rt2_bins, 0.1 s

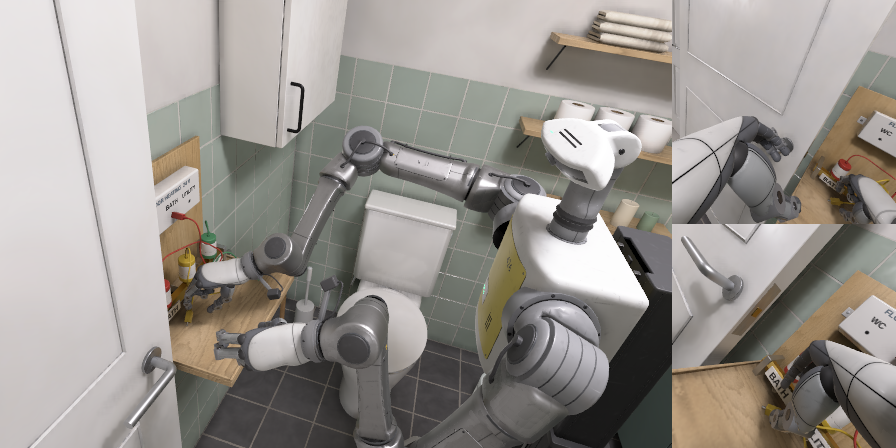R 739 76 70, 38 7 -92, 80 47 37, 19, tips 14 26 134, 16 76 136, 7 47 80, -11 43 71. L 565 222 200, 63 -53 -57, -65 -76 0, 58, tips 13 -14 134, 26 -88 135, 7 -88 135, -11 -44 71. Base. Camera 340 728 790, 15 -84 -53, -96 -25 13

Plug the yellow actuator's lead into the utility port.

0 131 127 124 128 128 128 208 128 128 128 128 128 128 128 128 128 128 128 128 128 128 128 128 128 128 113 128 128 128 128 128 128 128 128 128 128 128 128 128 128 128
